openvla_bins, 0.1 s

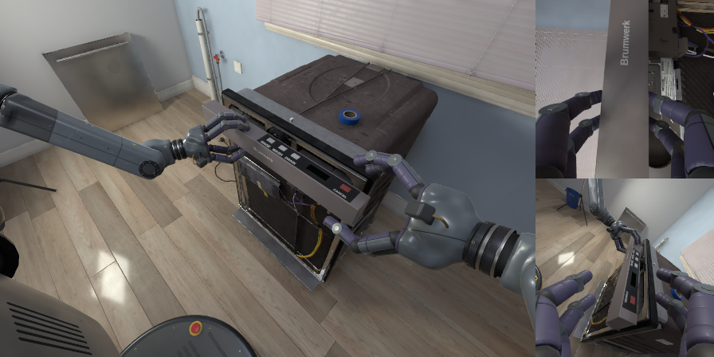R 155 32 434, -54 -26 80, 44 -90 1, 101, tips 22 -60 175, 22 60 176, -22 61 176, -22 -60 176. L -72 -132 734, 95 -25 19, 3 68 73, 58, tips 22 39 175, 22 -39 175, -22 -40 175, -22 38 175. Camera 1286, -1 -67 -75

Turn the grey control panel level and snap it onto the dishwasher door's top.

128 128 128 128 128 128 170 128 128 128 128 128 128 128 128 128 128 128 128 132 125 131 128 128 128 74 128 128 128 128 128 128 128 128 128 128 128 128
